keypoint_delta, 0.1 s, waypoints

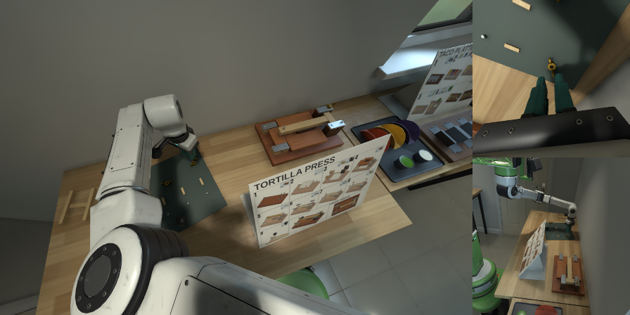R -176 526 283, 0 100 0, -89 0 45, 16. Base. Head -17 63. Camera 619, 0 89 45, 100 0 0

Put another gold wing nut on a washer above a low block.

R499523498499499500498499498 B499500500 E505500
